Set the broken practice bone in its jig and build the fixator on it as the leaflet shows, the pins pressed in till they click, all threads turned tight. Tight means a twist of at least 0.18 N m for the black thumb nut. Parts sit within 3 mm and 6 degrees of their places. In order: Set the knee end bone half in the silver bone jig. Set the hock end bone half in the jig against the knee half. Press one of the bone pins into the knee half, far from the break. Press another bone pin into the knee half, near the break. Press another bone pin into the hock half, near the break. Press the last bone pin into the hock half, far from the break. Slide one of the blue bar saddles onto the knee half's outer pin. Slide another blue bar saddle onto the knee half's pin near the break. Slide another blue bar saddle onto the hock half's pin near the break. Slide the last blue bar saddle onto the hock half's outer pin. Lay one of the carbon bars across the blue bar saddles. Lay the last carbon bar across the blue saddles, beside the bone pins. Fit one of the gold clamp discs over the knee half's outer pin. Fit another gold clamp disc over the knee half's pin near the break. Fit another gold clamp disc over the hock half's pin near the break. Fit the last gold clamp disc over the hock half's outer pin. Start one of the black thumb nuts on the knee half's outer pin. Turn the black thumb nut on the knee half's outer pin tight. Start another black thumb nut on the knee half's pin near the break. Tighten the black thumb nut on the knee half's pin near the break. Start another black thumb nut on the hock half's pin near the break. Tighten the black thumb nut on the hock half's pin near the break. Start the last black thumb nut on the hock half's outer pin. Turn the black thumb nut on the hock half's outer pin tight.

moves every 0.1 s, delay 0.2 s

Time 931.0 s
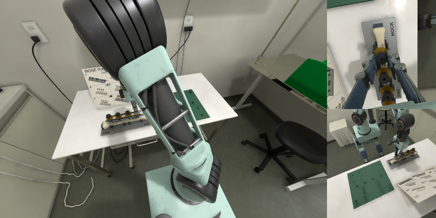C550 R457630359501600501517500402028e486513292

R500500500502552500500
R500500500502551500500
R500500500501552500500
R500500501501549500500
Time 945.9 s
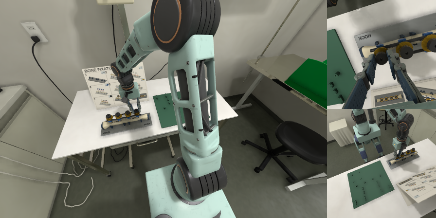C550 R458631360502600500400502494027e509512309

R500500500501551500500
R500500500501552500500
R500500500501550500500
R500500500501538500500
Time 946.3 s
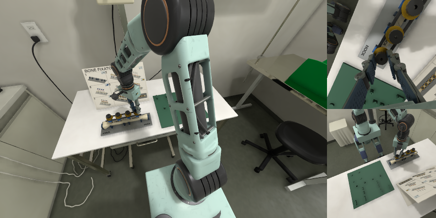C550 R457631360502600500424502565027e505511306

R500500500500525500500
R500500500500518500500
R500500500500517500500
R500500500501517500500
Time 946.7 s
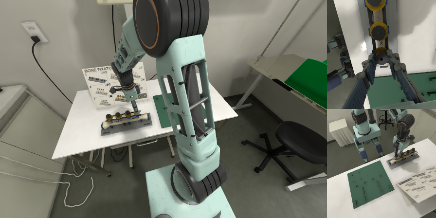C550 R457631360502600499466501594027e503511305

R500500500501519500500e494499495
R500500500501531500500
R500500500501544500500
R500500500501550500500
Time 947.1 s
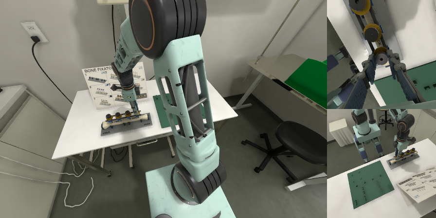C550 R457631360502600500496500600027e501511303

R500500501501552501500
R500500501501552501500
R500500500501551500500
R500500500501552500500
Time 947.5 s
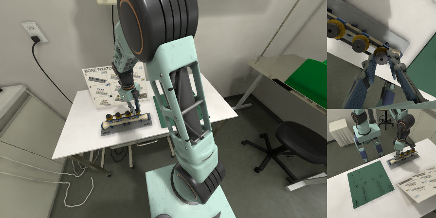C550 R457631360501600500572500569027e498511301

R500500500501550500500
R500500500501537500500
R500500500501524500500
R500500500500518500500
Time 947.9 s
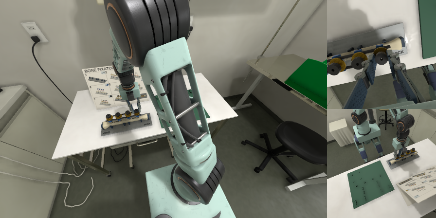C550 R457631360501600500599499511027e495511298

R500500500500517500500
R500500500500517500500
R500500500501519500500
R500500500501531500500
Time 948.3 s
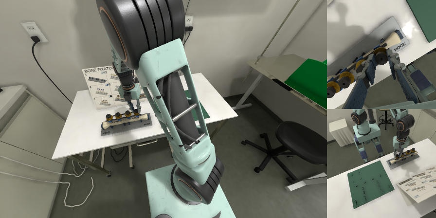C550 R457631360501600500599499483027e493511297

R500500500501544500500
R500500500501551500500
R500500500501550500500
R500500500501537500500e490503493
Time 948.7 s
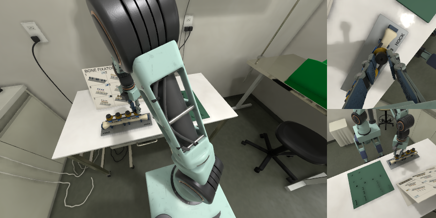C550 R457631360501600501576500435027e490512295

R500500500501525500500
R500500500500518501500
R500500500500517501500
R500500500501517500500
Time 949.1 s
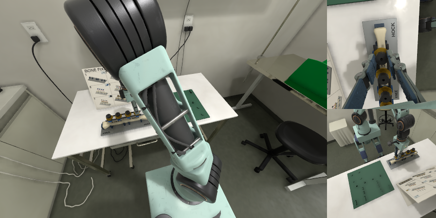C550 R457631359501600501535500406027e487512293

R500500500501519500500
R500500500501531500500
R500500501501544500500
R500500500501550500500
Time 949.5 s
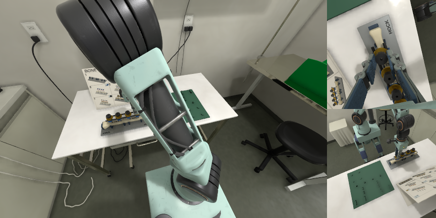C550 R457631359501600501497501400027e485513291

R500500500501552500500
R500500500501552500500
R500500500501548500500
R500500500501530500500
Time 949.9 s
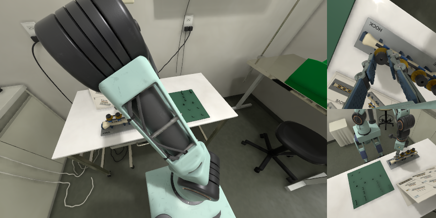C550 R457631359502600500435502424027e479516288

R500500500501512500509
R500500500501503500500
R500500500500501500500
hold
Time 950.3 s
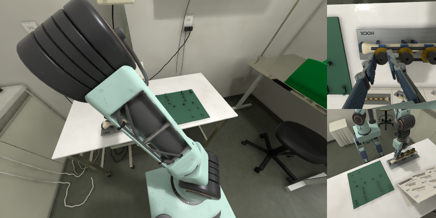C550 R457631359502600501412502453031e477517286

hold
hold
hold
R500500500500478500500
R500500500499457500500
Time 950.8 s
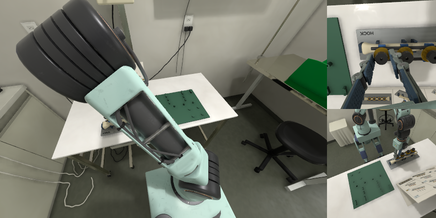C550 R457631359502600501412502453036e477517286

R501499500499448500500
R500500501499448500500
R500500500499448499500
R499500500499449499500
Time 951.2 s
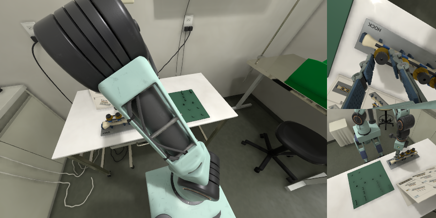C550 R457631360501600501464501407036e483514290

R499500500499448500500
R500500500499448500500e510497506
R500500500499448500500
R500500499499448500500
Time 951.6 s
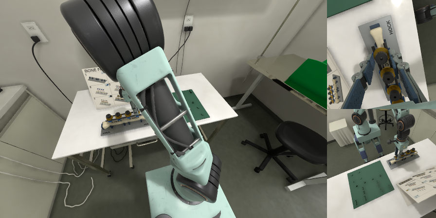C550 R457631360501600501539501408036e488512293

R501500500499448500500
R500500500499448500500
R499500500499448499500
R500500500499448499500
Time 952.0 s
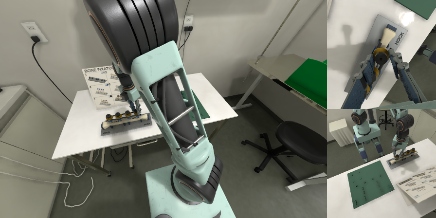C550 R457631359500600501593500463036e493511296

R500500500499448500500
R500500500499448500500
R500500500499448499500
R500500500499448499500
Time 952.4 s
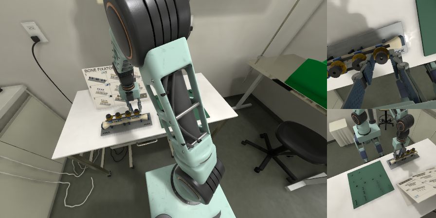C550 R457631359501600500592499539036e497511299

R500500500499448500500
R500500500499448500500e505500505
R500500500499449500500
R500500500499448499500
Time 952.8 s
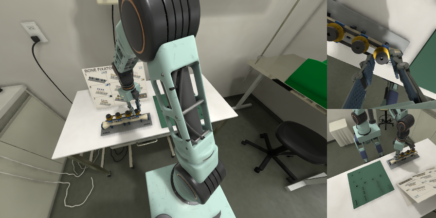C550 R457631360501600500537500593036e500511302

R501500500499448499500
R500500500499448500500
R500500500499448500500
R500500500499448500500
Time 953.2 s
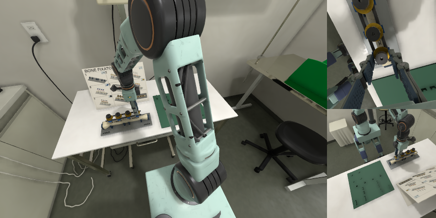C550 R457631360502600500461501592036e503511305

R500500500499448500500
R500500500499449500500
R500500500499449500500
R500500500500449500500
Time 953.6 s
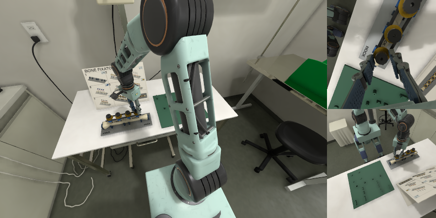C550 R458631360502600500407502537036e507512308

R500500500500448500500
R500500500499452500464e506501505
R500501500499469500500
R500500500500489500500
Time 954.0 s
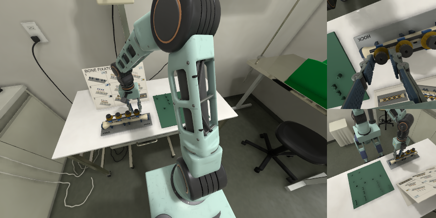C550 R458631360502600501407502463036e510512311

hold
R500500500500500500500
hold
hold
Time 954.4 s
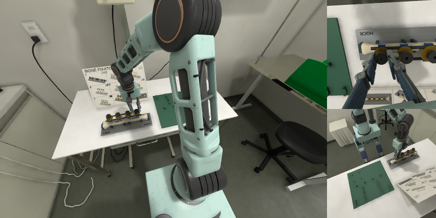C550 R458631360502600501411502454026e511512311

hold
hold
R500500500501522500500
R500500500501544500500
R500500500501552500500
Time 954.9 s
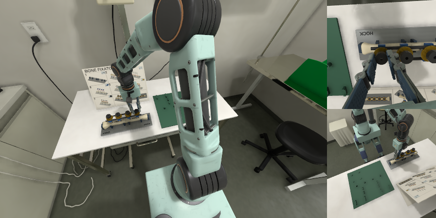C550 R457631360502600501406502466026e510512310

R500500500501553500500
R501500500501552500500
R501500500501552500500
R501500500501552500500
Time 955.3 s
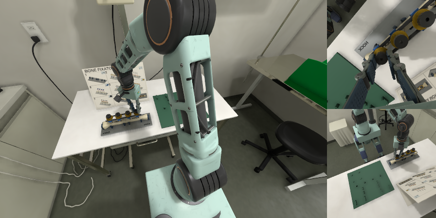C550 R457631360502600500410501543026e506511307

R500500500500552499500
R500500500500553499500
R500500500501553499500
R501500500501553500500
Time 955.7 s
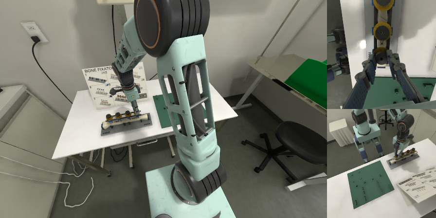C550 R457631359501600499466501594026e503511305

R501500500501553500500
R501500500501553500500
R500500500501553499500
R500500500501552499500
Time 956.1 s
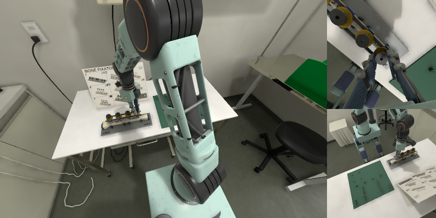C550 R457631359500600500544500590026e500511302

R500500500501552500500
R501500500501553500500
R500500500501553500500
R500500500501553500500
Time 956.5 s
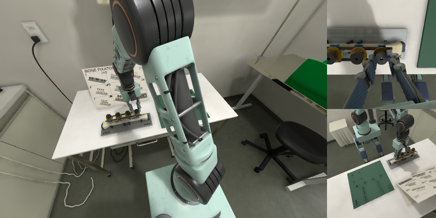C550 R457631359500600500597500523026e496511299

R500500500501550500500e488503492
R500500501500531500500
R500500500500511499500
hold
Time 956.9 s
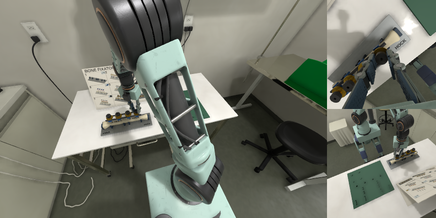C550 R457631360500600500595500468026e493511297

R501500500500501500500
hold
hold
R500500500500495499500
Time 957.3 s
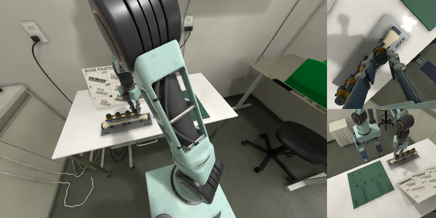C550 R457631359500600500594500466026e493511296

R500500500500490499500
R500500500500491499500
R500500500500496500512
hold
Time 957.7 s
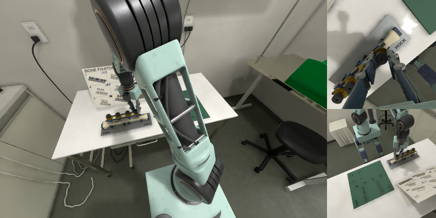C550 R457631359501600500597500476026e493511297

hold
hold
hold
hold
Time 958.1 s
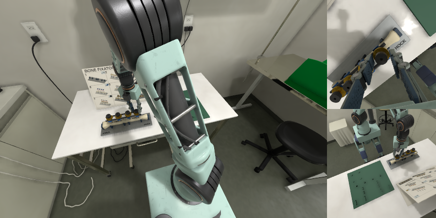C550 R457631359500600500597500477038e493511297

R500487500
R498473500
R494464497
R489464496500499499540
R488472495500494499540
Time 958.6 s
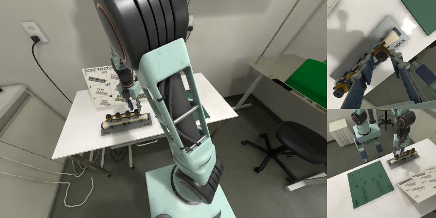C550 R456621359500600501597500477038e496509293

R488481495499490500540
R487487495499486500540
R485488495499484500540
R484490493500483500540
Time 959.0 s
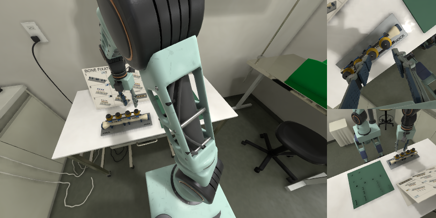C550 R451612357501600500599499487065e497508291

R484491493500483501540
R483492493499484501538
R484494494499486500500
R487497495500490500500
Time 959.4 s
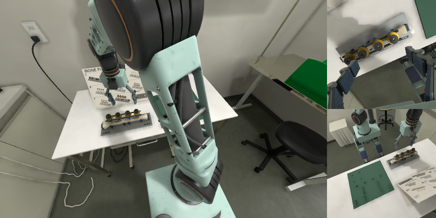C550 R444607354500600500599500515129e497508291

R492499497500494500500
R497499499
R499500500500499500500
hold
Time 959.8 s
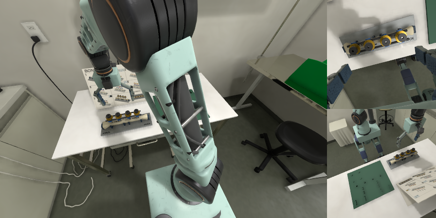C550 R440606352500600500597500526138e495508291

hold
R510502504500500500460
R522505508500500500460
R532510513500500500460
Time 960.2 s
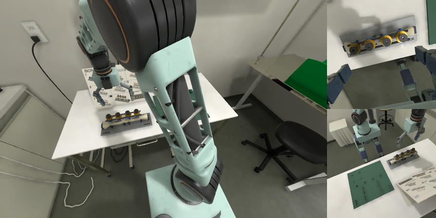C550 R440606352500600500596500526138e496508291

R535517514500500500460
R529526511500500500460
R520532507500500500460
R510529504500500500460
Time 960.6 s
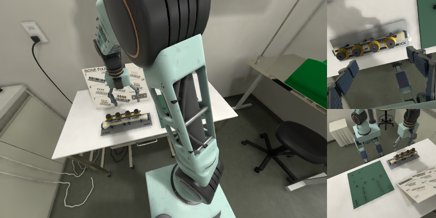C550 R455614358500600500596500527089e500507293

R504520502500500500463
R501512500
R500507499
hold
